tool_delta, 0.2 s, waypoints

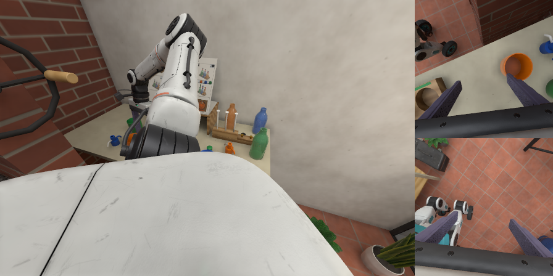R 257 234 -395, 0 100 0, 19 0 -98, 128. L -299 409 545, -9 98 -15, -83 1 56, 112. Base. Head 79 38. Camera 533, 0 62 78, 100 0 0

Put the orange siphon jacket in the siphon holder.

R500500500500500500500 L512559503497500507500 B500500500
